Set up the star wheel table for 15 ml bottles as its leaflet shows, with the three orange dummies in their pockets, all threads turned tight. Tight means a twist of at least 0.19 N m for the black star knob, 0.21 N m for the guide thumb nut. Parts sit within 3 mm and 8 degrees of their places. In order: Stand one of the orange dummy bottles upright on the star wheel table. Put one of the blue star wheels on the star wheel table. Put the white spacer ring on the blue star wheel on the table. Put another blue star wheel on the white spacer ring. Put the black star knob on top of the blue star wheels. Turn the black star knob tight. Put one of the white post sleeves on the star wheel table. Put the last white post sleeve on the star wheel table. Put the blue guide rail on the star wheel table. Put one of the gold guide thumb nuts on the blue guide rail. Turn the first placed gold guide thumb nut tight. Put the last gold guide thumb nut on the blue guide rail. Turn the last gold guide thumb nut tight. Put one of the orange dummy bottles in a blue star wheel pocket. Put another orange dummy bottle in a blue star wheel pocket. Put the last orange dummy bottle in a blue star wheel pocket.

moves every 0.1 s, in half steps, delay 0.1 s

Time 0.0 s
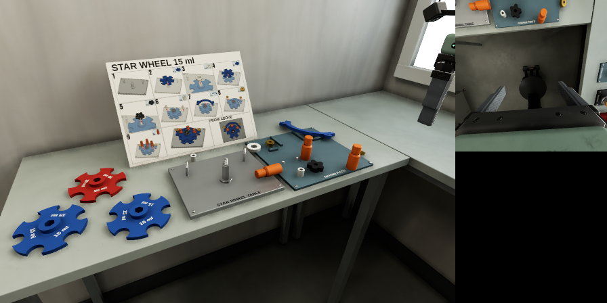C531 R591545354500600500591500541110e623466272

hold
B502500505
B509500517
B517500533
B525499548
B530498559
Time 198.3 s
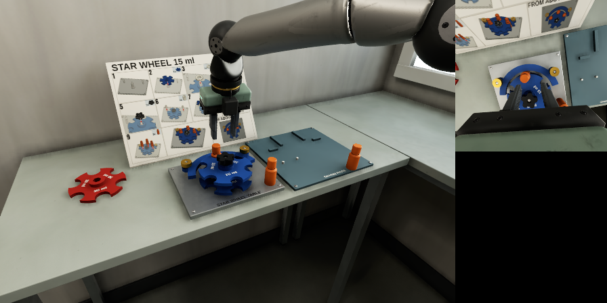C531 R497578400495599515594499534040e567505332

R597498447494464497500
R591502453492466498500
R578508460494470497500
R547520474496482497500
R518528490
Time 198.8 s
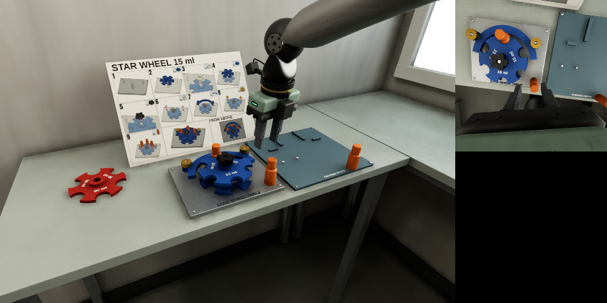C531 R522578387494599508578500562040e588486326

R504522500
R501508502499500498500
hold
hold
hold
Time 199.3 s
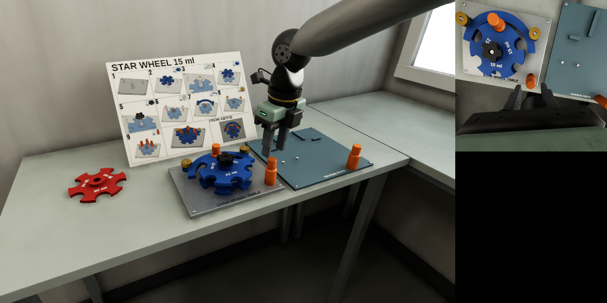C531 R525582386494600507577500564040e589486326

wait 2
R501510497
R501522497
R499528498
R500530500
R500528500
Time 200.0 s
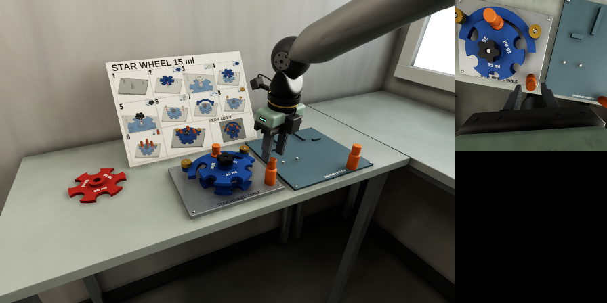C531 R525586386495600507577500564040e588487327

R500526500
R500518500
R500510500
hold
hold
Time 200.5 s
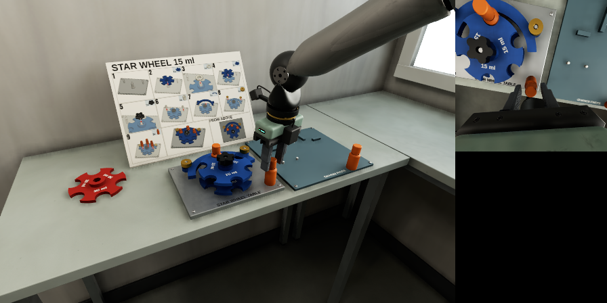C531 R525592386494600507577500564040e586489329

R500498500500500500460
hold
R500500500
hold
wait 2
R500484500
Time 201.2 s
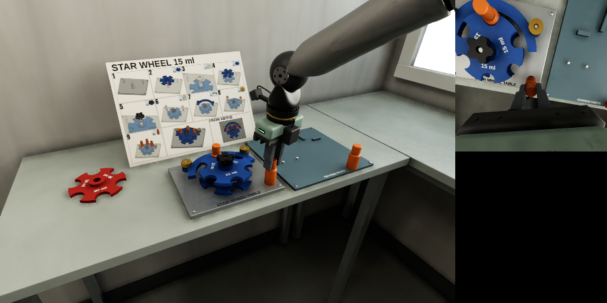C531 R525591386494600507577500564021e586489329

R498462501
R485434501500498500500
R468418504500496500500
R439424506500494500500
R416442509500490500500
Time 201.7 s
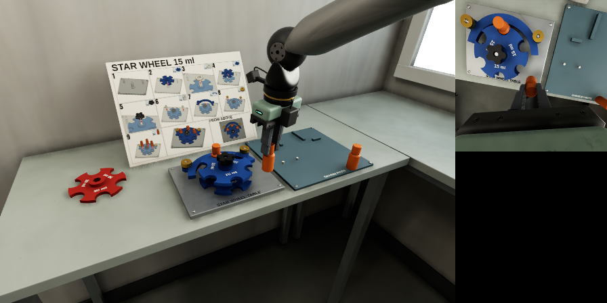C531 R521579386494600507576500565021e587486326

R402464512500488500500
R396478513500488500500
R393488513500488500500
R397496511501488502500
R421510509501492502500
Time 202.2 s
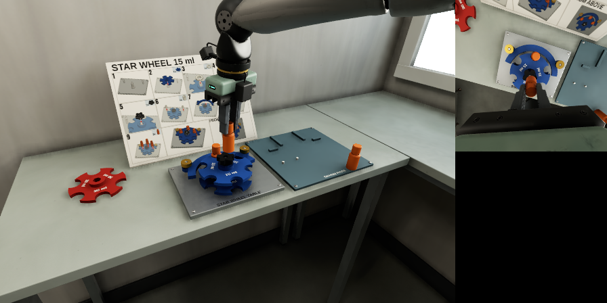C531 R495569389494600505569500573021e570501331

R447524508501494502500
R469534506
R481538503
R491536500
R496530502
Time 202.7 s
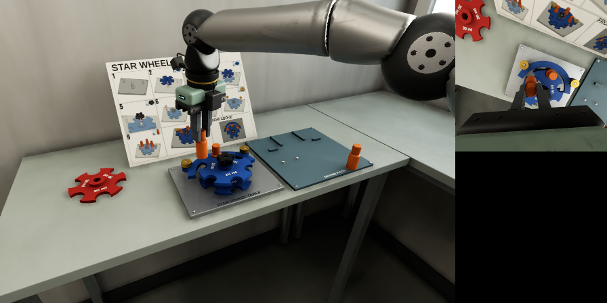C531 R481575390493600505565500576021e557518333

R501516502500498500500
R500506500
hold
hold
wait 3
R500504500
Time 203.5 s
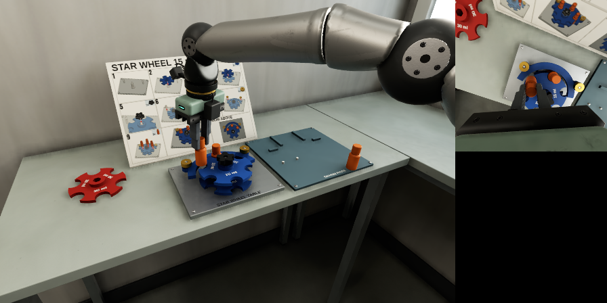C531 R481580390493600505564500577021e557518333

R498510501
R498516501
R500520500
R502526499
R501532502
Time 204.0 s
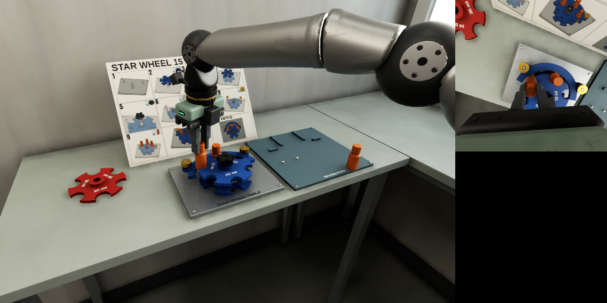C531 R481584391493600505564500577021e557519334

R500534500
R500530500
R500520500
R500514500
hold
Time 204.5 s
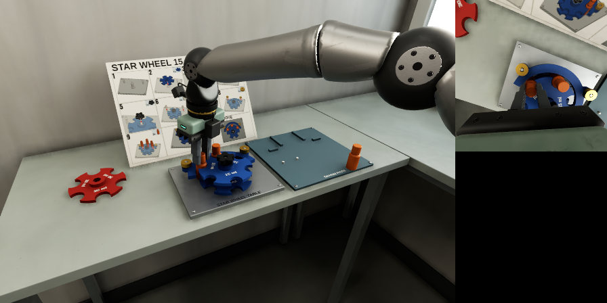C531 R481591391493600505564500577021e557521335

hold
R500502500500500500512
hold
hold
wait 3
R500484500
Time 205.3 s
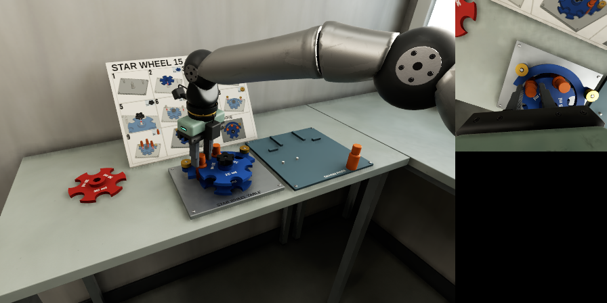C531 R481592391493600506564500577033e557521335

R500464500
R510438501
R526424502500502500507
R558438507499504498500e549440503
R585466511496506497500
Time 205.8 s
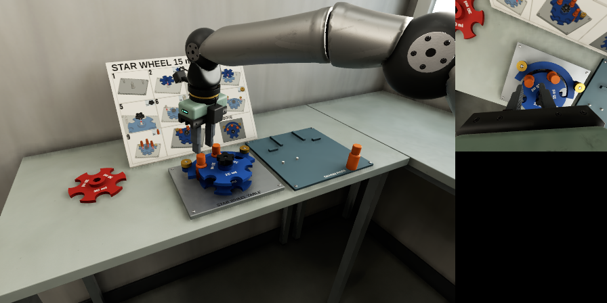C531 R483580391493600506564500576039e560515333

R601488514496508497500
R604498512499508498500
R605504513499508498500
R605504513496508497500
R604504512496508497500
